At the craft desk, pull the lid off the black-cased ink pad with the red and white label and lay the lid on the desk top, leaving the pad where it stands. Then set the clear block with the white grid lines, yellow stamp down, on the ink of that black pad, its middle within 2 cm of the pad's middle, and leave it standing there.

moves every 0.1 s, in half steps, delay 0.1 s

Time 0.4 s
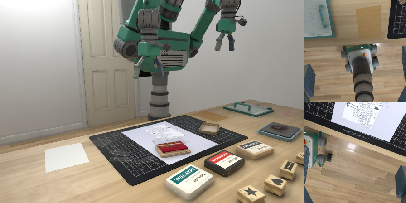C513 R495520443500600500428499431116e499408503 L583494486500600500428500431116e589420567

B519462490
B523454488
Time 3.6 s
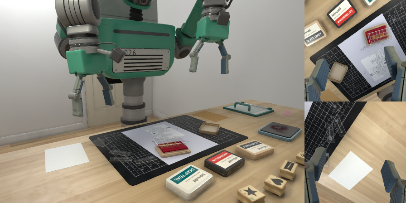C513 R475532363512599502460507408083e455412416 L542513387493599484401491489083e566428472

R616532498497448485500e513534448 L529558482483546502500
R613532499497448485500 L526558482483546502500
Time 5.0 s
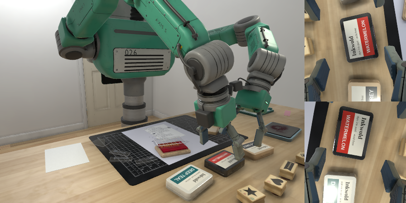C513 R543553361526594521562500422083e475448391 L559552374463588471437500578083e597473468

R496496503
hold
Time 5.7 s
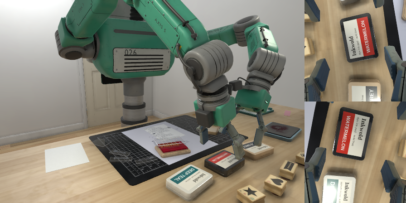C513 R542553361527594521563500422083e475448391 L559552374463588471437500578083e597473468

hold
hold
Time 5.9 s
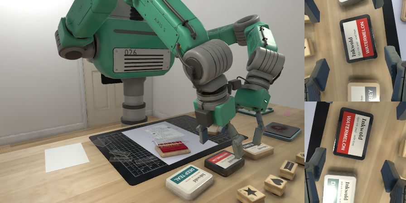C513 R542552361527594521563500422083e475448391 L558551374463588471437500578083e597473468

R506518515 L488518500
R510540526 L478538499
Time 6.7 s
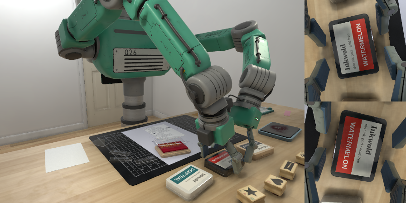C513 R545567366527594522563500422083e479457390 L553564373463588471437500578083e594480464

hold
hold
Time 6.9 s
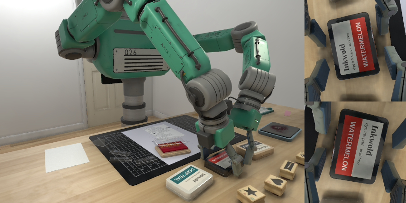C513 R545567366527594522563500422083e479457390 L553565373463588471437500578083e594480464

R497498501500500500468 L499496502500500500468
hold
hold
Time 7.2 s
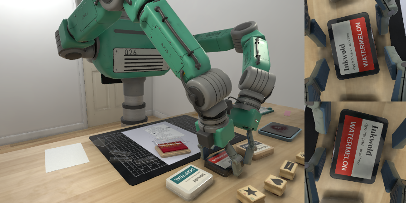C513 R545567366527594522563500422083e479457390 L554564373463588471437500578083e594480464

R499496502
hold
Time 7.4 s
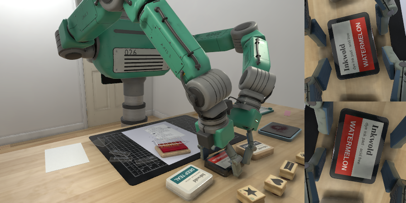C513 R545567366527594522563500422070e479457390 L554564373463588471437500578066e594480464

hold
hold
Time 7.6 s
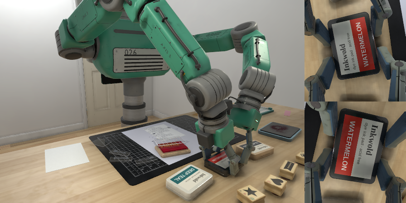C513 R545567366527594522563500422066e479457390 L554564373463588471437500578066e594480464

hold
R499496502502500501500 L496496503497500498500
R499496502504500505500 L496496503494500494500
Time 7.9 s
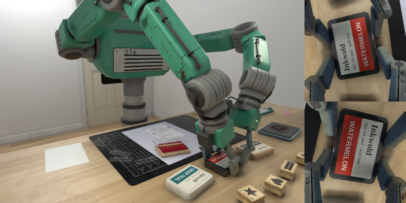C513 R545567366527594522563500423066e479457390 L554564373463588470437500578066e594480464

R497494501509500508500 L496494503491500492500
R497494501515502511500 L496494503487502490500
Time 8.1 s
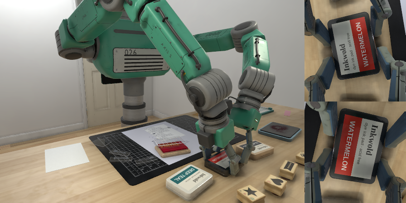C513 R545567366526594522563501423066e479458390 L554564373464588470437501577066e594479464

R498496499513502510500 L496492503485502489500
hold
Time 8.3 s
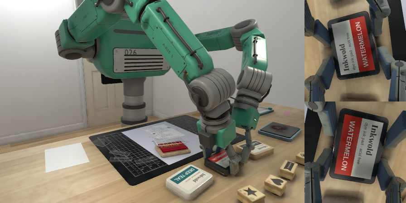C513 R545567366523594526563506423067e480459390 L554564373467588466437505577066e594477464

hold
hold
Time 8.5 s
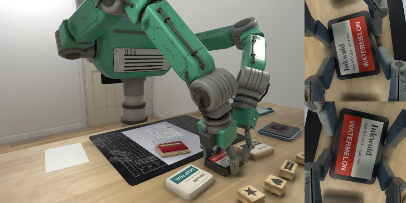C513 R545567366523594526563506423066e480459390 L554564373467588466437506577066e594476464

hold
R497500501501502503517 L496494503498502499500
R497500501497502498500 L496492503502502501500
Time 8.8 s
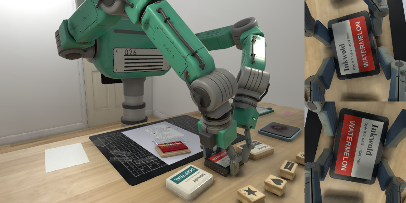C513 R545567366524594525563505422068e480459390 L553564373467588466437507577066e594476464

R496500503495500497500 L497492501504502505500
R496498503493500496500e503498504 L498492499508500507500
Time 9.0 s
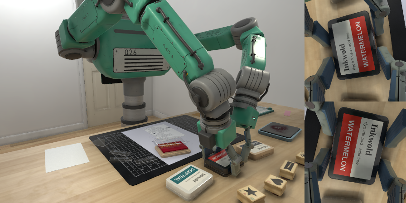C513 R545567366525594523563502422084e479458390 L553563373465588468437504578066e594477464

R499496502495500497500e508502507 L500494500506500506500
R499492502 L501488503505500503500
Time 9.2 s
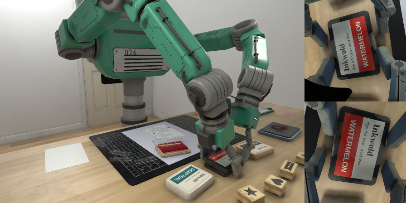C513 R545567366526594522563501422084e480457391 L553563373464588470437501578066e594479464

R496472500 L507470508e508498507
R489448496 L515450515
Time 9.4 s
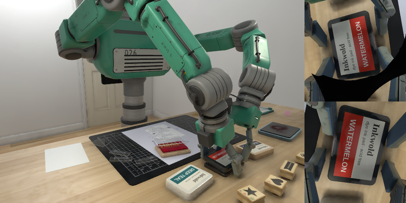C513 R545565366526594522563501422084e479456391 L554561373464588471437500578066e595478465

R480428487 L534438533
R473424483 L549442544
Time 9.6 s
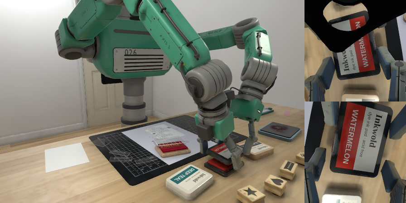C513 R543558365526594522563500422084e477450392 L557555376464588470437500578066e598473468

R480448487 L539462533
R491478495500500500500 L515486515
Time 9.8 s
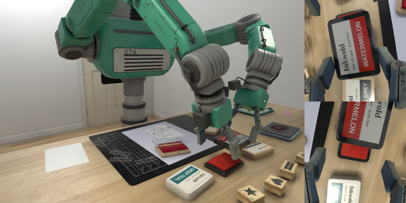C513 R541552363526594521563500422084e474446392 L562551380464588470437500578066e602470473

hold
hold
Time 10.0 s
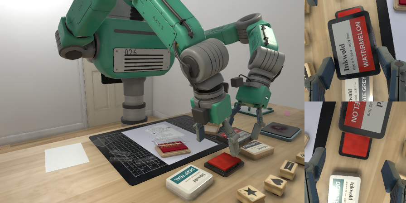C513 R541552363526594521563500422084e474446392 L562551380464588471437500578066e602470473

hold
hold
Re497512489
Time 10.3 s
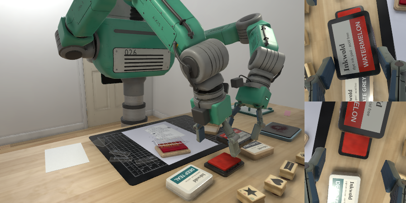C513 R541552363526594521563500422084e474446392 L562551380464588471437500578066e602470473

Re481514473
R497498501e469518462
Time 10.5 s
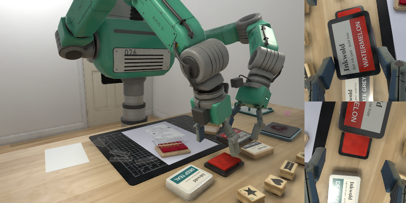C513 R541552363526594521563500422084e472447390 L562551380464588471437500578066e602470473

Re466522458
Re468526459
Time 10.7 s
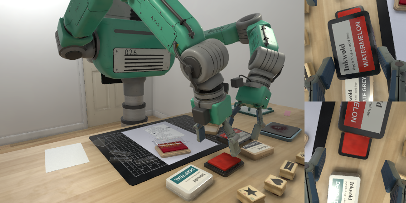C513 R541552363526594521563500422084e468448386 L562551380464588471437500578066e602470473

Re467528461
Re467532461
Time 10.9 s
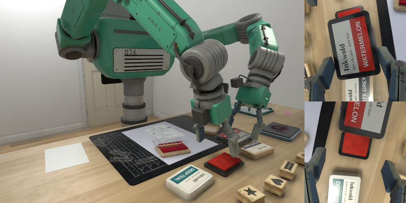C513 R541552363526594521563500422084e465450382 L562551380464588471437500578066e602470473

Re469536462
Re469538465
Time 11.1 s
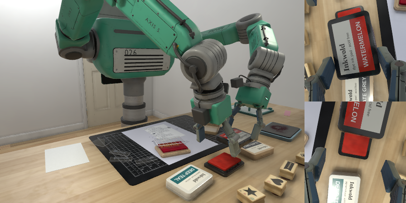C513 R541552363526594521563500422084e461452378 L562551380464588471437500578066e602470473

R492496507499502502494e475526475 L509496521
R481496517498506503500 L525498558498500499500
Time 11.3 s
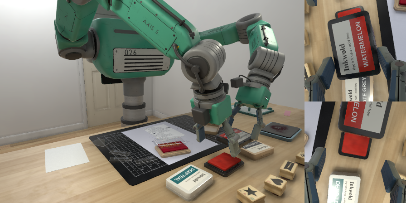C513 R540552363526594521563500422084e458455375 L562551380464588471437500578066e602470474

R472494526496510507500 L542498585496500500500
R467494530494512510500 L546500597e553488580
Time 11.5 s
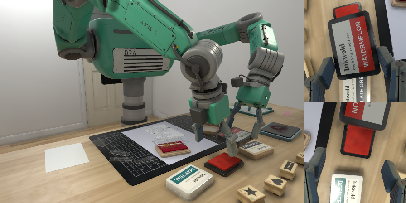C513 R538552364525595520561501421078e457452376 L565551387464588470437501578066e608467481

R466494532494512510500 L546500597498500499500e549492580
R465498531494512510500 L546502594499500497500e544494582
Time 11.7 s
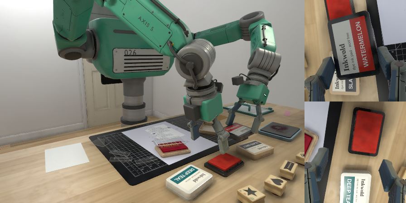C513 R534552368522596516556501417078e457447379 L572551399464588468437503578066e613466490

R463496530494512510500 L544500593499502497500
R463496530494514510500 L544500593499502497500
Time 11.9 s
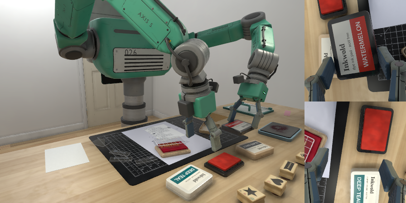C513 R530552371519597513552501415078e458443382 L577552409465588468437504578066e617464499

R465496529494514510500 L544500593498502499500
R464498528496512511500 L544500593498500499500
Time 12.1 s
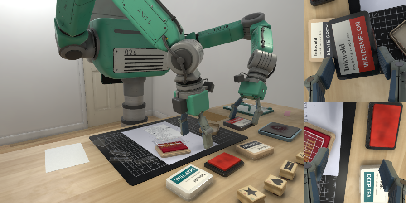C513 R527552374516598510548501412078e459439385 L581552419465588467438505578066e620464509

R463496530496512511500 L544500593499500497500e523510598
R461496529494512510500 L542500592499500497500
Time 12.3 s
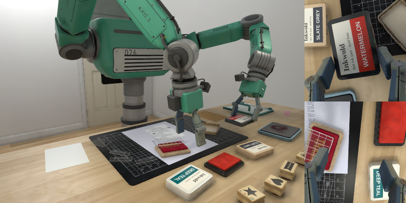C513 R524552376513599509545502411078e460435389 L585552426466587466438506578066e623464520

R463496530494512510500 L542504592499502497500
R464496528494512510500 L543510591499502497500
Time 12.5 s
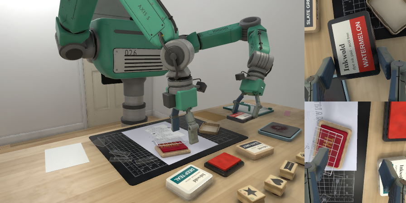C513 R520552380509599505540501408078e462432393 L591553438467588465438507578066e624466531

R464496528494512510500 L535528577499500497500
R465496526495512509500 L523552549498500499500
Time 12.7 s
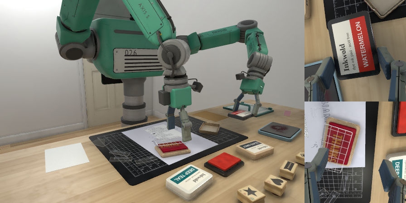C513 R516551383506600503536500407078e464429397 L595555446467587464438508578066e625469540

R468498524497510510500 L510562524
R471500518498510508500 L502552508e506528485
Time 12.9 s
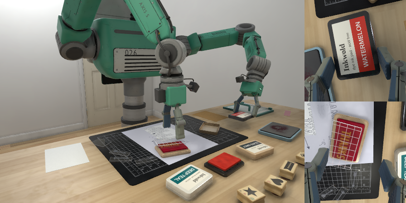C513 R514551385504600501532500405078e465427401 L596561449467587464438509578066e625472541

R479498513497506505500e508496511 L497530501e505518487
Re502500501 L497512501
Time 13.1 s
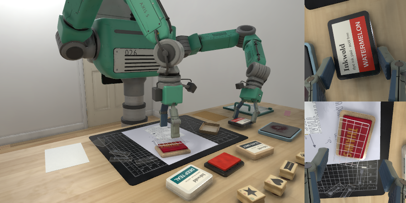C513 R511551387501600500529500404078e466426403 L597566449467587465438508578066e626474540

hold
hold
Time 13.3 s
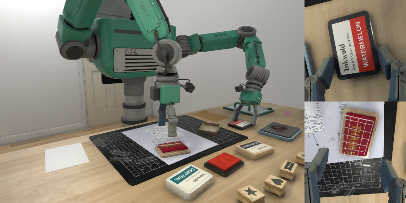C513 R511551387500600500529499404078e465426402 L597567450467587465438508578066e626474540

hold
hold
R508522511 L498496499500500500521
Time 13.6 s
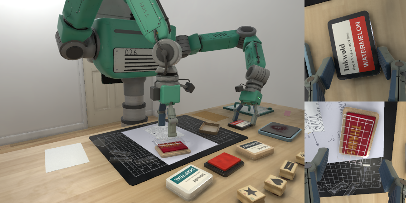C513 R511551387500600500529500404078e465426402 L597567450467587465438508578066e626474540

R515546518502498501500
R512554516
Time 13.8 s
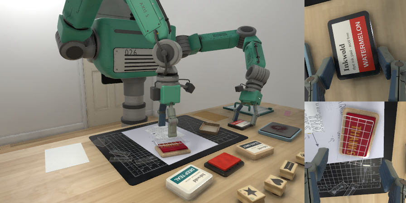C513 R512555389500600500529500404078e469430402 L597567449467587465438508578066e626474539

R504542505
R499522502
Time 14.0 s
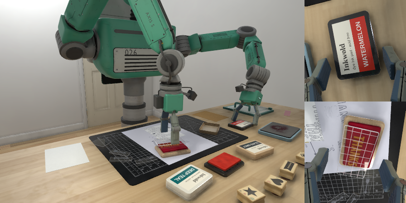C513 R513561390499600501530501405078e472433402 L597567449467587465438508578087e626474539

R497504501
hold
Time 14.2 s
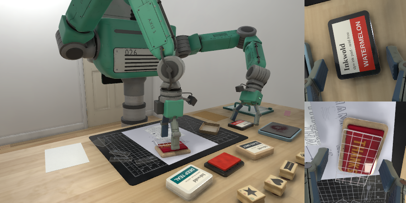C513 R513562390500600501530501405078e473434402 L597567449467587465438508578087e626474539

hold
hold
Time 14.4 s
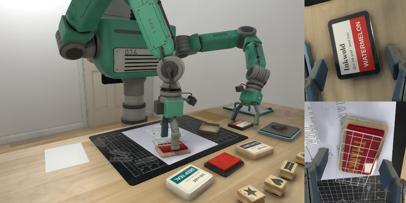C513 R513562390500600500530501405078e473434402 L597567449467587465438508578087e626474539

hold
hold
L496496500
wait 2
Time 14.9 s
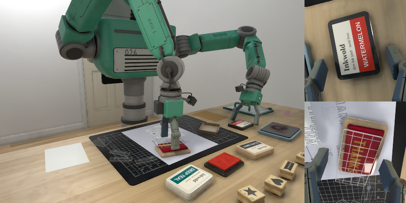C513 R513562390500600500530501405078e473434402 L597567449467587465438508578087e626474539

hold
R497498501498500499460 L501484503
R497498501498500499460 L503472504
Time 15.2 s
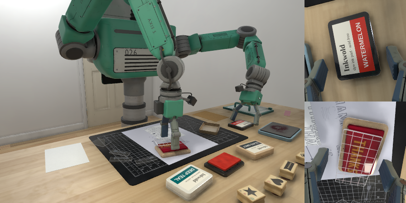C513 R513562390500600500530500405078e473433402 L597565449467587465438508578087e626473540

R497498501500500500460 L502458508
L501452510
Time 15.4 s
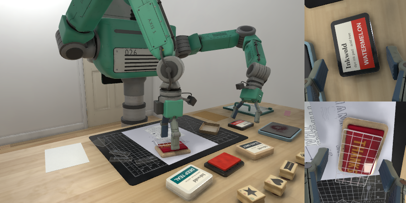C513 R513562390500600500530500405074e473433402 L597562450467587465438508578087e625472542

R497498501500500500460 L500444516
R497496501500500500478 L498440524
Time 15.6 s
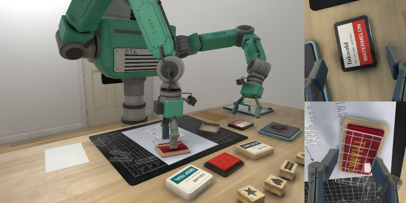C513 R513562390500600500530500405050e473434402 L598557451467587465438508578087e625471546

L497440530
L494444531
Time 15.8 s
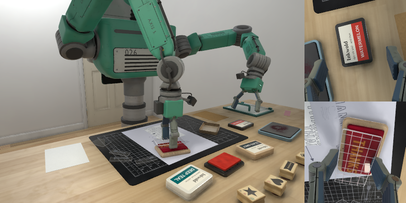C513 R513562390500600500530500405050e473433402 L598551454467587464438509578087e624470552

R498488499 L493450528e491510545
R500476500 L493458524
